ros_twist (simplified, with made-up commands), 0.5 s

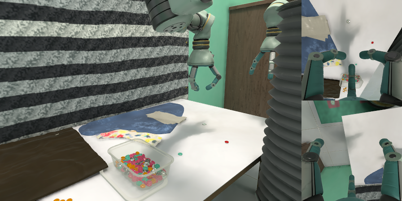R 509 -198 212, 0 0 -100, 36 93 0, 142, tips 0 -82 147, 71 41 147, -71 41 147. L 537 135 174, -1 0 -100, -54 -84 0, 34, tips 0 29 133, 20 -12 133, -20 -12 133. Camera -76 581 335, 90 -36 -26, -38 -92 -4

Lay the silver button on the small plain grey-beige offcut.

right_twist: {linear: {x: 0.000, y: 0.000, z: 0.000}, angular: {x: 0.00, y: 0.00, z: 0.00}}
right_gripper: {position: 0.142}
right_thumb: {thumb_x: 0.000, thumb_y: 0.000, thumb_z: 0.000}
right_index: {index_x: 0.000, index_y: 0.000, index_z: 0.000}
right_middle: {middle_x: 0.000, middle_y: 0.000, middle_z: 0.000}
left_twist: {linear: {x: 0.077, y: -0.108, z: -0.135}, angular: {x: 0.01, y: -0.01, z: -0.31}}
left_gripper: {position: 0.030}
left_thumb: {thumb_x: 0.000, thumb_y: -0.006, thumb_z: 0.000}
left_index: {index_x: 0.000, index_y: 0.000, index_z: -0.002}
left_middle: {middle_x: 0.000, middle_y: 0.000, middle_z: -0.002}
